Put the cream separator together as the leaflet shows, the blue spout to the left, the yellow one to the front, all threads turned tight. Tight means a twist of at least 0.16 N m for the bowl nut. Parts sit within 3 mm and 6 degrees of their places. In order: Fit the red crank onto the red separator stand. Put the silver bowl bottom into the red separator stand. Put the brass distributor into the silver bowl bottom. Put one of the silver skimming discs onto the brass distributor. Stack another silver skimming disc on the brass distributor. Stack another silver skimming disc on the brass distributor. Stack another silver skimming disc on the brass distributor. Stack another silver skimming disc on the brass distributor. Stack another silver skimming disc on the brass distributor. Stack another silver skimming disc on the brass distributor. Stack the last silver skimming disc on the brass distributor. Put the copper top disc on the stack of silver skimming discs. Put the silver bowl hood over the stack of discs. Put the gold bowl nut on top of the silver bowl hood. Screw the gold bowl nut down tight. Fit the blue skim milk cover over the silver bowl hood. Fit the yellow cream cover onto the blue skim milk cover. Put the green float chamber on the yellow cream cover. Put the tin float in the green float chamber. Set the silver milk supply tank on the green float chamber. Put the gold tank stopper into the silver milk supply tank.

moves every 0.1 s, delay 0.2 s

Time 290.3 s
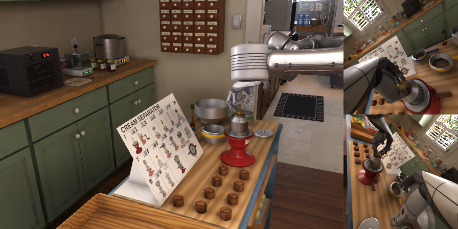C521 R594605602500600500404500474083t510501634i526600635m507601636r489543571e685565662 L565611547500600500599500487021t516468633i526432635m507430635r489457568e552548460

L500502495501560499500t500488497m500507498r500499497e505487452
L499502496501561499500t500487496i499507498r500499497e507485460
L500502497501560499500t500487496i499509497m500508498r500499497e506478474
L501503498501557499500t500487496i499510497m500507498
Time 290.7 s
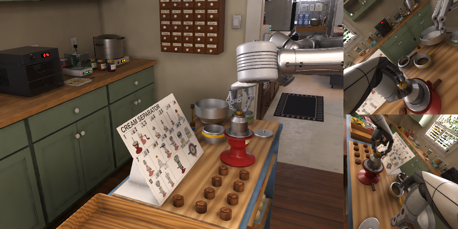C521 R594605602500600500404500474083t510501634i526600635m507601636r489543571e685565662 L565611546500600499574499433020t516467633i526431635m506431635r489457565e553545443

L502503499501546498500t499490497i499512496r500499498
L504504498501536498500t500491498i498510498m501506498e502460525
L502504497501532499500t500492498r500498499e503458533
L499505496500531500500t500491498i499506499m500507497e499481529
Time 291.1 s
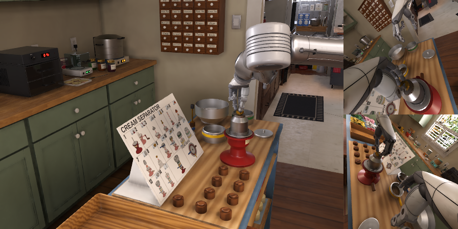C521 R594606602500600500404500474083t510501634i526600635m507601636r489543571e686565662 L564610546500600499500499400012t517461632i526433634m506434635r489455561e557528437

L498505497500533500500t500491497e491522519
L500506497499536499500t500491497e486551516
L500506496499539498500t500491497e487553524
L501507496499547499500t500492497
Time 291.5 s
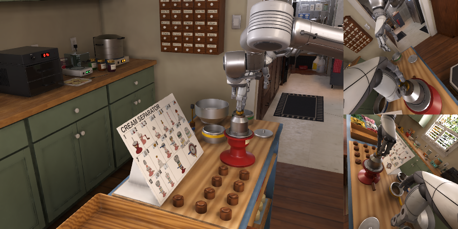C521 R594605602500600500404500474083t510501634i526600635m507601636r489543571e685565662 L564610546498600500461499408010t517461632i525435634m506434635r489454560e557526440

L502507496499556499500t500493498
L503507495498561500500t500493498e495522566
L503507494498560500500t500493498e499514569
L501507494498541500500t500493498e502508552
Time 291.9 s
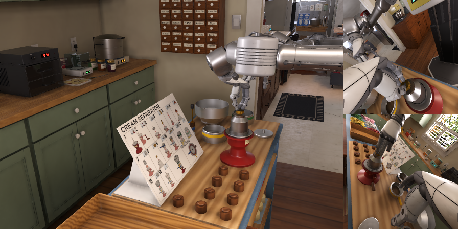C521 R594606603500600500404500474083t510501634i526600635m507601636r489543571e686565662 L564610547500600502413500451008t517460632i525434634m506437634r489453560e552543450

L500507496498518500500t500493497m500499500e502504533
Lt500494498i500503500m500499501
Lt499496498i500502499m500498501
L500501498500500500500t499495499
